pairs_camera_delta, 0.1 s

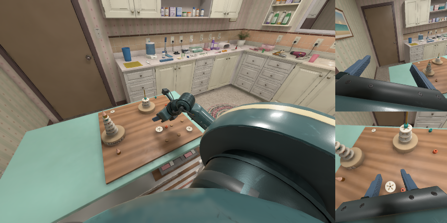R -49 25 594, -57 28 77, 58 -53 62, 52. L -479 107 -54, -38 -54 75, 87 8 49, 110. Base. Head -43 40. Camera 1362, 0 -77 -64

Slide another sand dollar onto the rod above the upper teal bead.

R: position x=+10 y=+35 z=-2 rotation rx=+1.1 ry=-1.3 rz=+0.9 | L: position x=+0 y=+0 z=+0 | base forward=+0 left=+0 turn_left=+0.0
